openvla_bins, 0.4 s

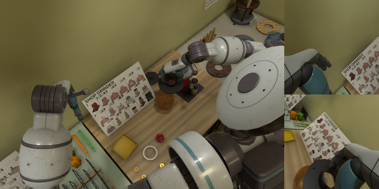R 169 -85 1161, 9 53 85, -97 -14 18, 59, tips 22 18 153, 34 97 154, 9 97 154. L -281 36 833, 9 53 85, 45 74 -50, 119, tips 21 14 152, 30 -130 154, 6 -130 154. Base. Camera 1208, -9 -53 -85

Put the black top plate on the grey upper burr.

172 71 153 128 128 128 93 128 128 128 128 128 128 128 128 128 128 128 128 128 128 128 255 128 128 128 128 128 128 128 128 128 128 128 128
